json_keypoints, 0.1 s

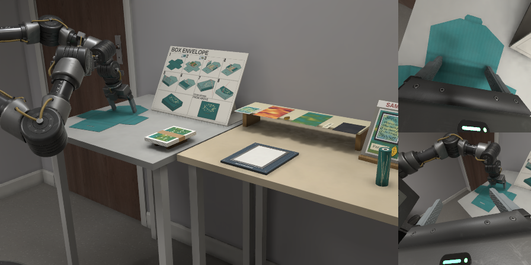R 451 -96 293, 4 98 -21, 100 -5 -6, 110. L 703 268 16, 30 24 -92, 62 -78 0, 100. Base. Camera 222 -1683 576, 37 87 -33, 91 -40 -3
{"right": {"points": [446.4, -213.5, 318.4, 386.4, -92.8, 296.9, 515.9, -99.9, 288.7]}, "left": {"points": [667.3, 239.2, 127.2, 740.8, 221.1, 16.4, 665.9, 314.8, 16.4]}, "base": [0.0, 0.0, 0.000]}

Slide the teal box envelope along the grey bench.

{"right": {"points": [447.1, -213.3, 318.3, 387.1, -92.6, 296.8, 516.6, -99.7, 288.6]}, "left": {"points": [643.4, 212.0, 123.6, 716.1, 194.2, 12.3, 639.5, 286.6, 12.2]}}
